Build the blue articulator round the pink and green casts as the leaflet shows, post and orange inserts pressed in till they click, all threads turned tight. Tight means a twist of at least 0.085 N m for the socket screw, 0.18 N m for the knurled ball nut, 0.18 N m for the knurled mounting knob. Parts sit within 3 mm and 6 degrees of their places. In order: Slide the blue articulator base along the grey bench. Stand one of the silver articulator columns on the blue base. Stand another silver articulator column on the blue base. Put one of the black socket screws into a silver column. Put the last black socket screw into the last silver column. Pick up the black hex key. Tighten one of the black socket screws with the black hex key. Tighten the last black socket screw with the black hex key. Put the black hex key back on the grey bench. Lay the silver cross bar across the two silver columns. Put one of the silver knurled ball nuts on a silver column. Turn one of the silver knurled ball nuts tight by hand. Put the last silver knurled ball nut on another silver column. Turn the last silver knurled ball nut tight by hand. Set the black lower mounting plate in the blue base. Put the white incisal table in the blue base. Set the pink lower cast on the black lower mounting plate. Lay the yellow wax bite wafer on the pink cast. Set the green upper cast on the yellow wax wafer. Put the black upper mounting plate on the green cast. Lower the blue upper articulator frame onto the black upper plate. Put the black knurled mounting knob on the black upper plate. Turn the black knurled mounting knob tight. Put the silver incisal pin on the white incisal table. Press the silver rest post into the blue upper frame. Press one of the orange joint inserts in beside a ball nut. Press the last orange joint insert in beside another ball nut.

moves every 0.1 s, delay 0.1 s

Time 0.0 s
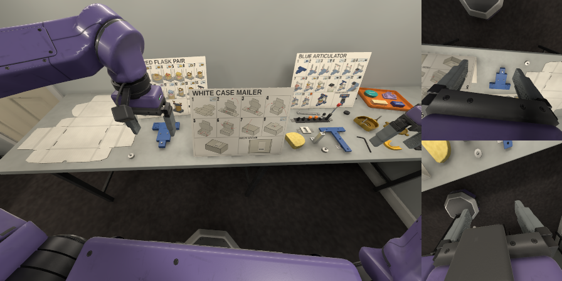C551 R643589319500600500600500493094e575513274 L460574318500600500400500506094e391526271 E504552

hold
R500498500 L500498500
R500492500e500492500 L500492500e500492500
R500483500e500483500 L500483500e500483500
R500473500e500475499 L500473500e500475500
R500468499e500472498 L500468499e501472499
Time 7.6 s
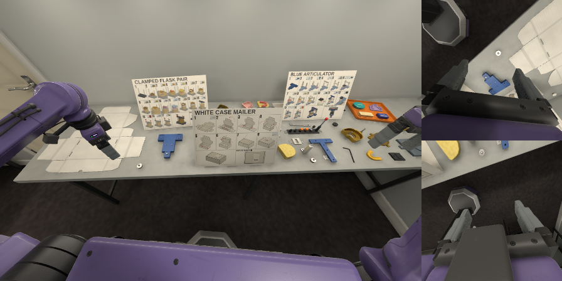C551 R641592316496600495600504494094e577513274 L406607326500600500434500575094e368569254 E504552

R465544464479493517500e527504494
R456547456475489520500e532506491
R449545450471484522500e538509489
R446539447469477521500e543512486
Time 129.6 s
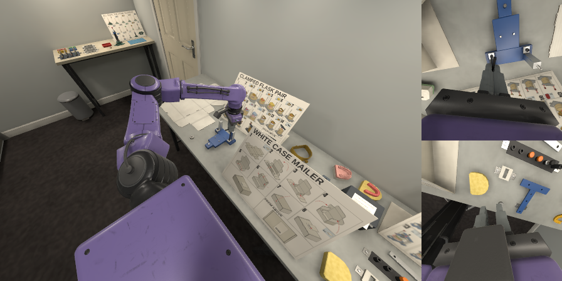C551 R617616229500600500592500461020e600551148 L526638378501600500492500600004e447566354 E552552

L500501501500573501500
L500501501500573500500
L500500500500573500500
L500500500501573500500
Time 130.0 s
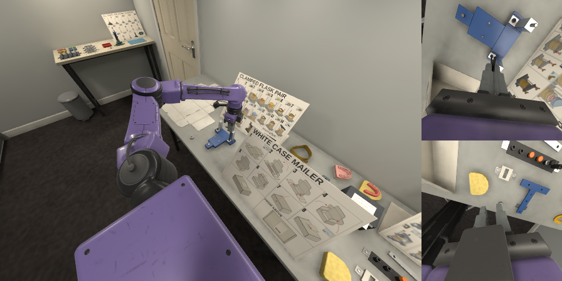C551 R617617229500600500592500461020e600551148 L526638378500600500562500579004e447567354 E552552

L500500500501573500500e501506501
L500500500501573500500
L500500500500573500500
L500500500500573500500
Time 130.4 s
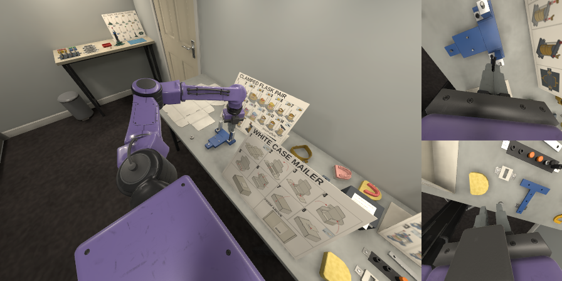C551 R617617229500600500592500461020e600551148 L526638378500600500600500494004e447569354 E552552

L500500499500573500500
L500500499500571500500
L500500499500561500500e500505501
L500500499500547500500
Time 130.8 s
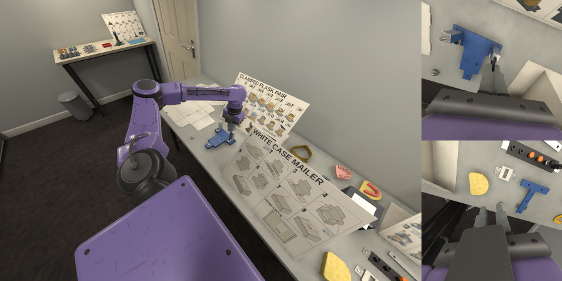C551 R617617229500600500592500461020e600551148 L526638378500600500562500422004e447570354 E552552

L500500499500528500500
hold
hold
hold
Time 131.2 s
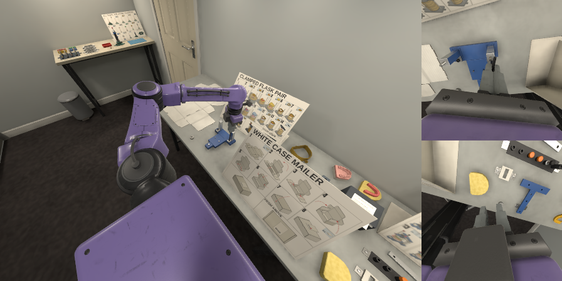C551 R617617229500600500592500461020e600551148 L526638378500600500534500406004e447571354 E552552

hold
L500496500500498500500
L500492500500495500500
L500492500500486500500
L500494500500475500500
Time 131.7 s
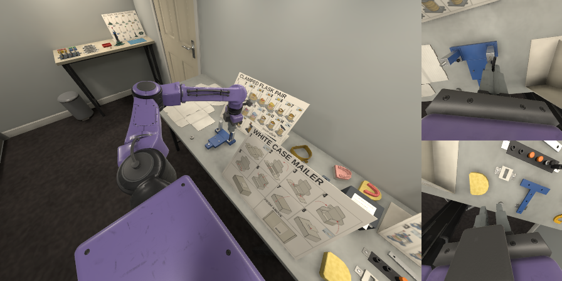C551 R617617229500600500592500461020e600551147 L526637378500600500537500407004e446570354 E552552

L499499500500457500500
L500500501499442500500
L500500501500432500500
L499500501500429500500e500498500
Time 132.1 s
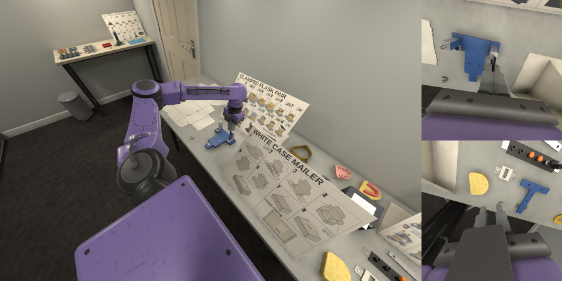C551 R617617229500600500592500461020e600551148 L526636378500600500570500429004e446569354 E552552

L499500500500428500500
L499500500500428500500
L499500500500427500500
L500500500500427500500e500498500
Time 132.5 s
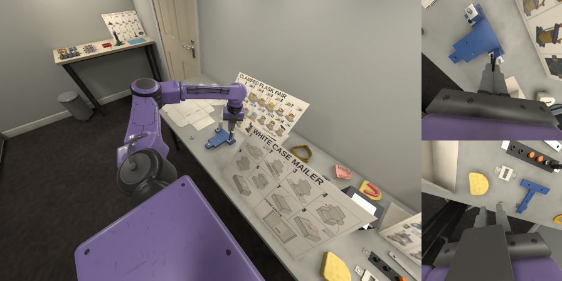C551 R617617229500600500592500461020e600551148 L526636378500600500600500505004e446568354 E552552

L499500499500427500500
L499500499500428500500
L499500499500428500500
L500500500499428500500
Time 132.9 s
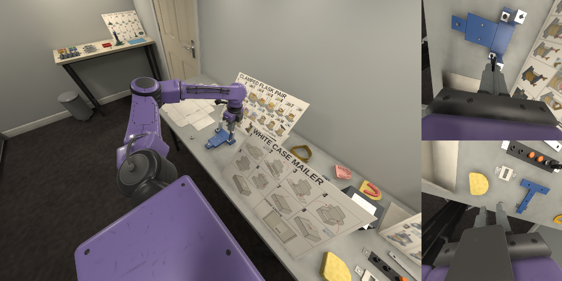C551 R617617229500600500592500461020e600551148 L526636378500600500554500584004e446567354 E552552

L500500499499427500500e500499500
L500500500500427500500
L500500499500427500500
L500500499500428500500
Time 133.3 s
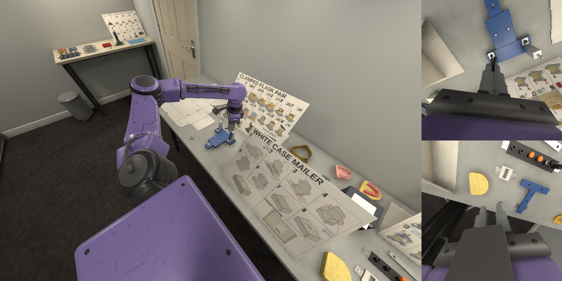C551 R617617229500600500592500461020e600551148 L526636378500600500473500596004e447566354 E552552

L500500499500428500500
L500500499500430500500
L500500499500440500500e501497500
L500500500500454500500
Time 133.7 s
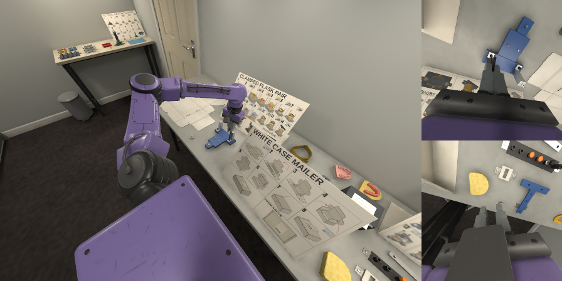C551 R617617229500600500592500461020e600551148 L526636377500600500411500545004e447564354 E552552

L500500500500472500500
hold
hold
hold
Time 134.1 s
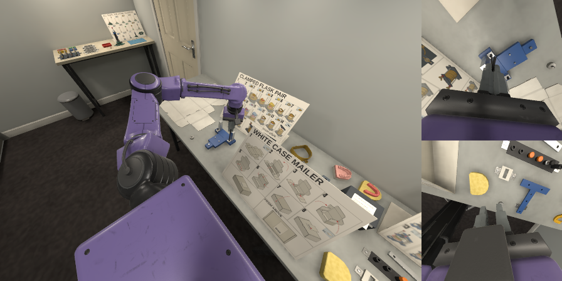C551 R617617229500600500592500461020e600551148 L526636377500600500401500514004e448564354 E552552

hold
L500502500
L501504500
L501506500
L501505499500502500500
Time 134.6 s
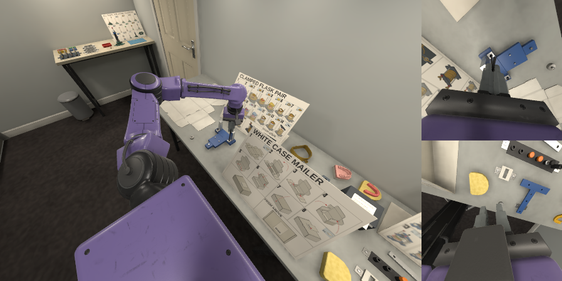C551 R617617229500600500592500461020e600551148 L526637378500600500401500513004e448564354 E552552

L500503499500511500500
L499501500500524500500
L499500500500543500500
L499500500499558500500e498505500
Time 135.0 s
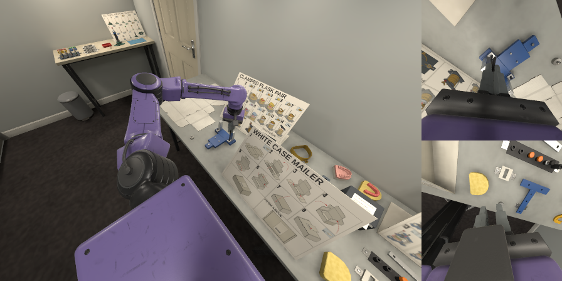C551 R617617229500600500592500461020e600551148 L526638377500600500407500536004e448564354 E552552

L499500500500568500500
L499500501500572500500
L500500500500573500500
L500500501500573501500e501507501
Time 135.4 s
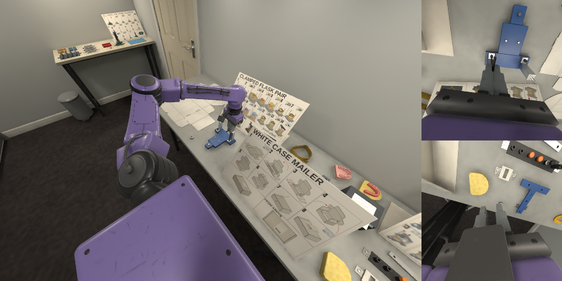C551 R617617229500600500592500461020e600551148 L526638378501600500462500592004e447565354 E552552

L500500501500573501500
L500500501500573500500
L500500501500573500500
L500500500501573500500
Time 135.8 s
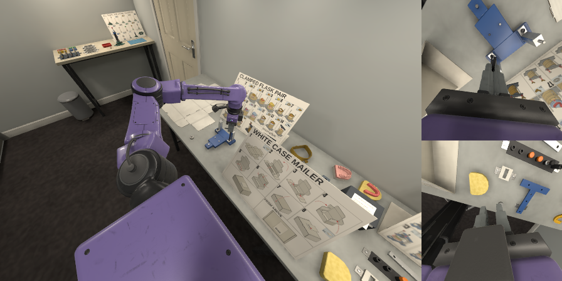C551 R617617229500600500592500461020e600551148 L526638378500600499544501590004e447567354 E552552

L500500500501573500500
L501500500501573500500
L501500500500573500500e499504500
L501500500500573500500
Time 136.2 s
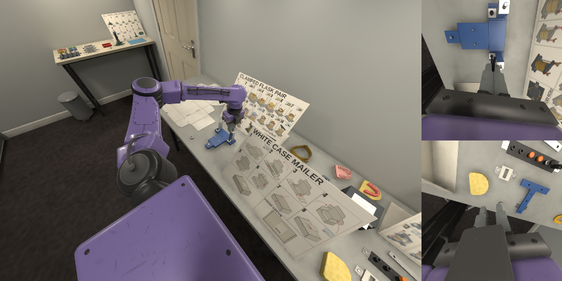C551 R617617229500600500592500461020e600551148 L526638378500600500597500526004e447568354 E552552

L501500500500573500500
L501500500500573500500
L501500500500573500500e498505500
L500500500500571500500
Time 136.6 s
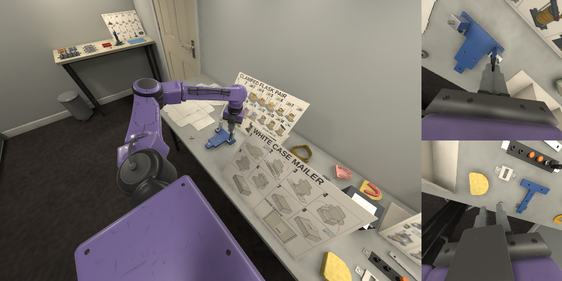C551 R617616229500600500592500461020e600551148 L526638378499600500583501444004e448569354 E552552

L500500500500560499500
L500500500500546499500
L500500500500528500500
hold
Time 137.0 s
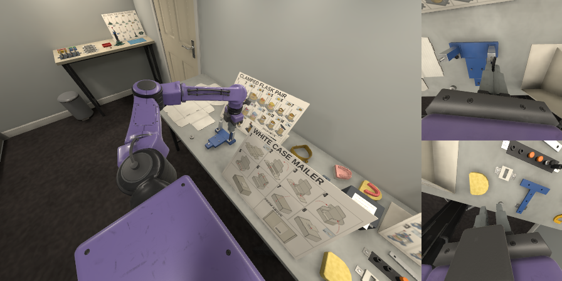C551 R617616229500600500592500461020e600551148 L526638378500600500537500407004e447570354 E552552

hold
hold
hold
L500496500500498499500
L500492500500495499500
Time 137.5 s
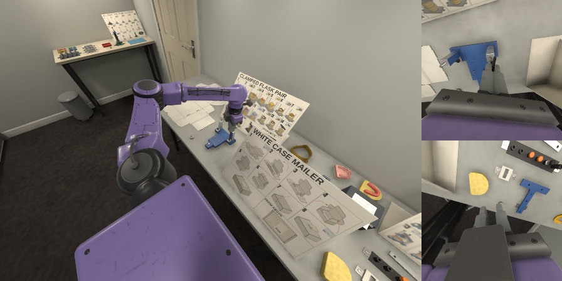C551 R617616229500600500592500461020e600551148 L526638378500600500534500406004e447570354 E552552

L500491500500486500500
L500494500500475500500
L500499500500457500500
L500500500500442500500e499499500
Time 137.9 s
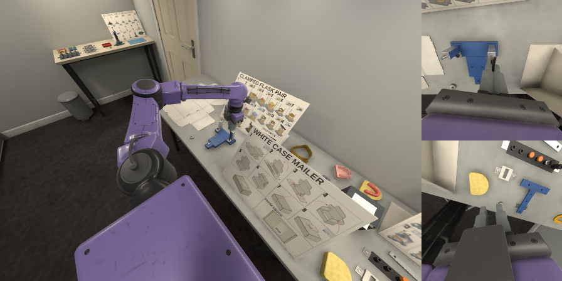C551 R617616229500600500592500461020e600551148 L526636378500600500557500417004e447569354 E552552

L500501500500432500500
L499500500500429500500
L499500500500428500500
L499500500500428500500
